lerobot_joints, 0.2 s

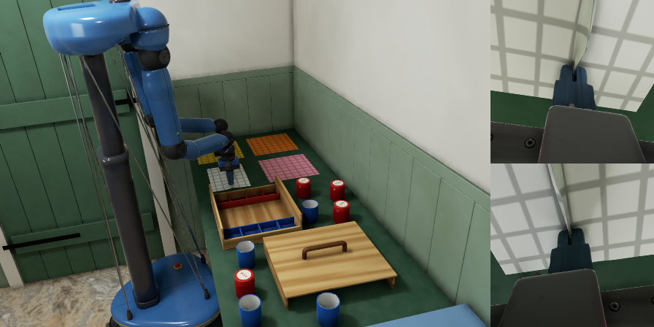R joints -28 -3 85 0 -82 -50, 372 -59 18, 0 0 -100, 98 -21 0, 2. L joints -18 0 83 0 -82 -84, 408 108 18, 0 0 -100, -98 22 0, 2. Torso joints 819. Base. Camera -207 -1708 955, 34 83 -44, 91 -41 -8
{"right_j1.pos": -28.1, "right_j2.pos": -2.6, "right_j3.pos": 85.3, "right_j4.pos": 0.1, "right_j5.pos": -82.5, "right_j6.pos": -49.8, "right_grip.pos": 2, "left_j1.pos": -18.2, "left_j2.pos": -0.3, "left_j3.pos": 82.9, "left_j4.pos": 0.0, "left_j5.pos": -82.5, "left_j6.pos": -84.3, "left_grip.pos": 2, "t1.pos": 818.5, "forward.pos": 0.0, "left.pos": 0.0, "turn_left.pos": 0.0}

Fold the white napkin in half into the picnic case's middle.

{"right_j1.pos": -28.2, "right_j2.pos": -3.2, "right_j3.pos": 88.5, "right_j4.pos": 0.1, "right_j5.pos": -85.0, "right_j6.pos": -49.8, "right_grip.pos": 5, "left_j1.pos": -18.2, "left_j2.pos": -1.0, "left_j3.pos": 86.1, "left_j4.pos": 0.0, "left_j5.pos": -85.1, "left_j6.pos": -84.3, "left_grip.pos": 4, "t1.pos": 818.6, "forward.pos": 0.0, "left.pos": 0.0, "turn_left.pos": 0.0}
